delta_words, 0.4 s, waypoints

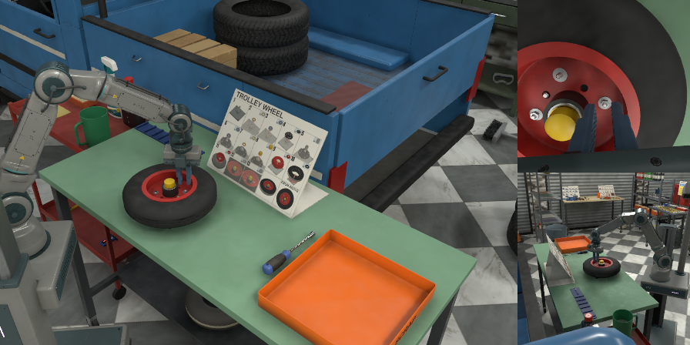R -225 956 1334, 0 100 0, 100 0 -5, 16. Base. Camera 1939, 1 57 82, 100 -1 0

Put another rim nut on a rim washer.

R left 4 up 23 away 95 ccw 24 open 2 B500500500
